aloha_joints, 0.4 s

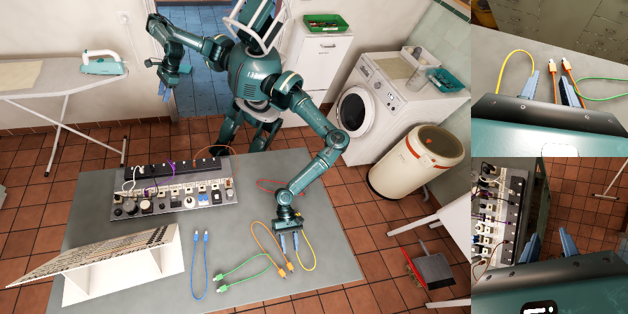R joints 122 43 -95 113 -86 94 84, 452 -172 282, 40 -10 -91, -26 -97 0, 40. L joints 90 75 -115 87 -152 56 98, 522 627 50, 49 66 -57, 80 -60 0, 40. Torso joints 387. Base. Camera 854 560 968, -46 -34 -82, -66 75 6
[1.569, 1.310, -2.003, 1.511, -2.653, 0.972, 1.716, 0.36, 2.127, 0.750, -1.652, 1.977, -1.507, 1.642, 1.460, 0.36, 0.387, 0.000, 0.000, 0.000]

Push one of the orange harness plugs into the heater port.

[1.531, 1.234, -1.999, 1.371, -2.620, 0.920, 1.722, 0.31, 2.127, 0.749, -1.652, 1.976, -1.507, 1.642, 1.460, 0.36, 0.387, 0.000, 0.000, 0.000]
